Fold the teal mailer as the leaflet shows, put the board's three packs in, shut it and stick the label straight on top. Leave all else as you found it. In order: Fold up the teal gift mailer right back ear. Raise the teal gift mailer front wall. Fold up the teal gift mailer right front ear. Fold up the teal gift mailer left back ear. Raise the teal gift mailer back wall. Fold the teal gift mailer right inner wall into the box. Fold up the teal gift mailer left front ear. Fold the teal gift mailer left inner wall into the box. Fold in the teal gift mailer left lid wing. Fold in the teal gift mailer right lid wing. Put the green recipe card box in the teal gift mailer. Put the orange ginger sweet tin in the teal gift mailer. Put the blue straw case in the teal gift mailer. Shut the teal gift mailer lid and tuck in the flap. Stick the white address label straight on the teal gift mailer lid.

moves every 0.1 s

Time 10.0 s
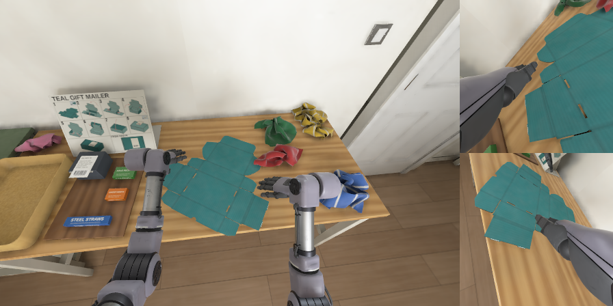C552 R543668318512599489428516568029t556604574i530643597m505654602r480645598l456620589e544650239 L430670355498600494473493404030t556396574i530357597m505346602r480355597l456380589e437637258 E500552

R500518500e500520500 L500518500e500519500
R500515500e500520502 L500516500e500519501
R500508500e500514503 L500508500e500514502
hold
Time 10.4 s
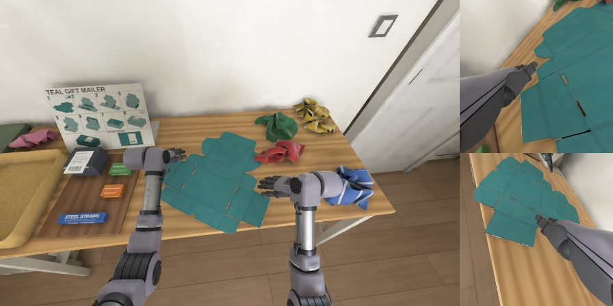C552 R544666318512599489428516568029t556604574i530643597m505654602r480645598l456620589e544650239 L430668355498600494473493404030t556396574i530357597m505346602r480355597l456380589e437636258 E500552

hold
hold
hold
R500508499 L499508498
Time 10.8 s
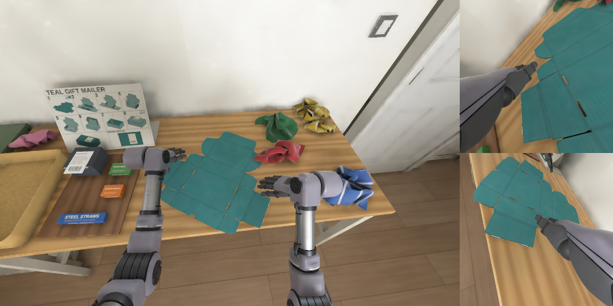C552 R543666318512599489428516568029t556604574i530643597m505654602r480645598l456620589e544650240 L430668355498600494473493404030t556396574i530357597m505346602r480355597l456380589e437636258 E500552

R499516497500501500500 L499516497
R499523494 L499523495499501500500
R499525495500501501500 L499525496
R500520497 L498520497
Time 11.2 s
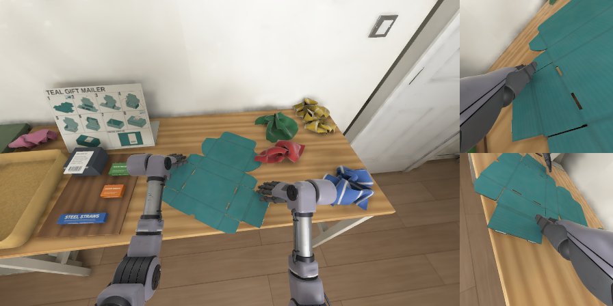C552 R543676317511599489429516569029t556604574i530643597m505654602r480645598l456620589e544652235 L430678353498600493473492404030t556396574i530357597m505346602r480355597l456380589e437638256 E500552

R500514498 L499514498
R499509499 L500509499
R499505500 L500506499m500504503
R500504499 Lm500504503
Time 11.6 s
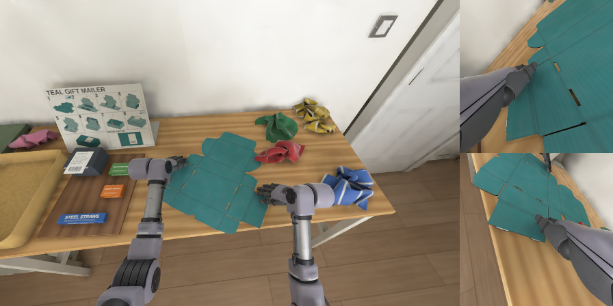C552 R543679316510599490429515569030t556604574i530643597m505655600r480645598l456620589e544653232 L430681353498600494473494404030t556396574i530356597m505345600r480355597l456380589e436640255 E500552

L500504499m500502502
R500502499499500499500m500498503
Rm500497503 Lm500502502
R499502499m500498503 L500502498i500501501m500503504
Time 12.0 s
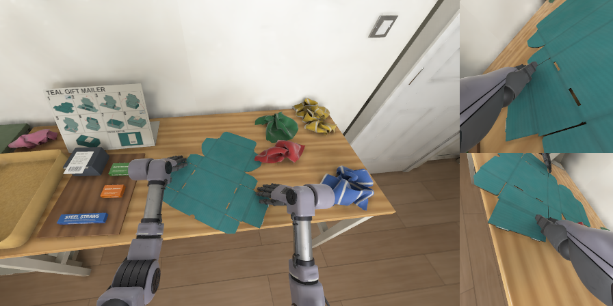C552 R543679316510599490429514569030t556604574i530643597m505655600r480645598l456620589e544653232 L430681353498600495473495404031t556396574i530356596m505345599r480355597l456380588e436640254 E500552

R498502496m500497503 L499502496
R497501493 L497502492
R497501492m500498502 L495502487498501500500m500504505
R498501491499499499500m500496504 L493501482
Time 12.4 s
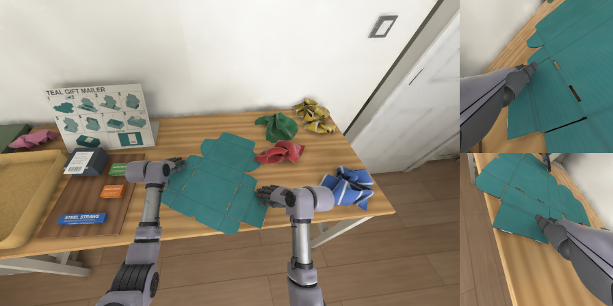C552 R542679314510599490429514569030t556604574i530643597m505655600r480645598l456620589e543654230 L428681350499600494472494404030t556396574i530357597m505344599r480355597l456380588e435641252 E500552

R499501491499498499500 L491501476497501501500
R500501491499498499500m500496505 L488501470497502501500m500504505
R501502491498497499500m500496504 L487501465497503500500r500501501
R501502490498497499500m500496505 L486501460496503501500r500499499
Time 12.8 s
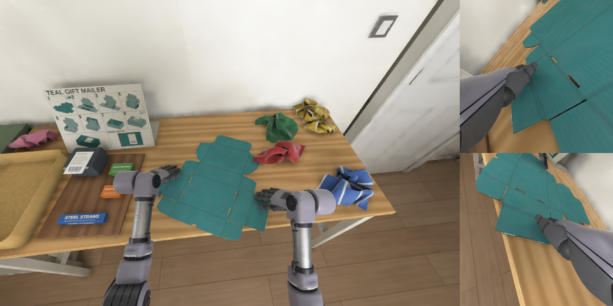C552 R542679311511599490427515567030t556604574i530643597m505655600r480645598l456620588e543654228 L424680339498600493469493405030t556396574i530357597m505345600r480355597l456380588e431647243 E500552

R502502490499497499500 L487501458496503501500m500504504
R502502490499497499500 L489501458496503500500
R503502489499496499500m500495506 L490500457496503501500m500505505r500502501
R503502489 L491500457496503501500m500507506
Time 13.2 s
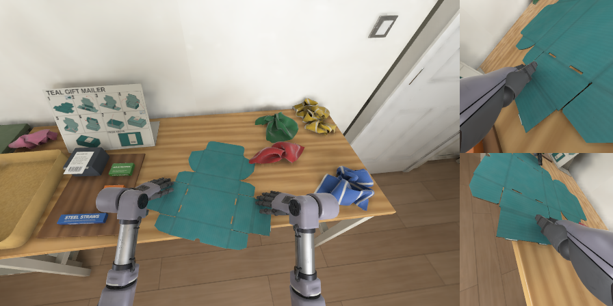C552 R543679307511599492424514564030t556604574i530643597m505654601r480645598l456620588e544655225 L418679319496599491465490407030t556396574i530357597m505346600r480355597l456380588e423653228 E500552

R504502490498497499500 L493501457496503500500m500507507r500501501
R503502490498496499500m500495505 L494501457496503501500
R504502490m500494506 L496501459496503501500m500506506
R504502491499497499500m500495505 L498501462496502500500m500507507
